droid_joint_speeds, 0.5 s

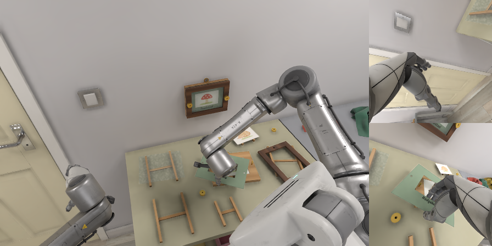R joints 109 34 -112 113 -107 76 -39, 519 -74 71, -1 4 -100, 80 -60 -3, 38, tips 14 23 134, 26 77 136, 7 78 135, -11 46 61. L joints 15 83 -20 140 27 -86 42, 531 467 197, 17 56 -81, -98 10 -14, 104, tips 9 10 133, 25 -112 135, 7 -113 135, -11 -113 131. Torso joints 655. Base. Camera -47 205 898, 74 -18 -65, -27 -96 -4

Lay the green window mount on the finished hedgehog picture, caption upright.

[0.01, 0.54, -0.24, 0.29, -0.56, -0.56, -0.71, 0.77, 0.000, 0.000, 0.000, 0.000, 0.000, 0.000, 0.000, 0.000, 0.000, 0.000, 0.000, 0.000, -0.01, 0.00, 0.01, -0.01, 0.00, 0.01, 0.00, 0.00, 0.000, 0.000, 0.000, 0.000, 0.000, 0.000, 0.000, 0.000, 0.000, 0.000, 0.000, 0.000, 0.000, 0.000, 0.000, 0.000]
